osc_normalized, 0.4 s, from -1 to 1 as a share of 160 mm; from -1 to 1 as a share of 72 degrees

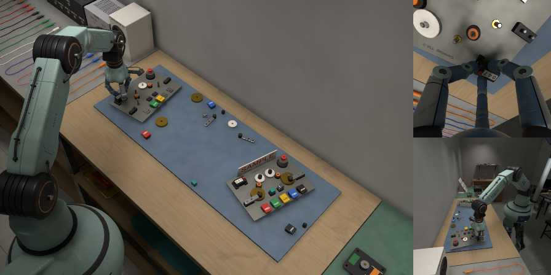R 321 -533 904, -3 0 -100, -15 99 0, 20, tips 0 -16 146, 16 10 146, -16 10 146. Base. Camera -726 116 2085, 43 -47 -77, -72 -69 2

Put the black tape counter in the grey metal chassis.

[0.000, -0.001, -0.042, 0.000, 0.000, 0.000, 0.93, 0.000, 0.000, 0.000, 0.000, 0.000, 0.000, 0.000, 0.000, 0.000, 0.000, 0.000, 0.000]
